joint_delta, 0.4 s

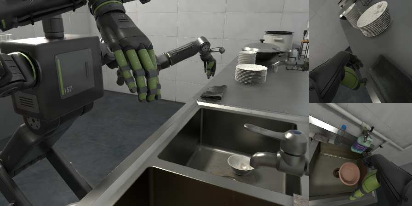R joints 124 46 -89 109 -97 104 -97, 460 -207 1109, 0 0 -100, 91 -42 0, 96, tips 15 -12 123, 21 106 124, 4 106 125, -13 107 122, -28 104 102. L joints 26 66 15 59 18 -83 43, 352 803 886, 0 5 -100, -11 -99 -5, 35, tips 15 -22 124, 21 -72 125, 4 -72 125, -13 -72 122, -28 -74 109. Torso joints 328. Camera 702 -600 1248, -43 83 -35, 89 45 -1

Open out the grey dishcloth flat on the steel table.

L395492587573555511433499t500500500i500500500m500500500r500500500l500500500
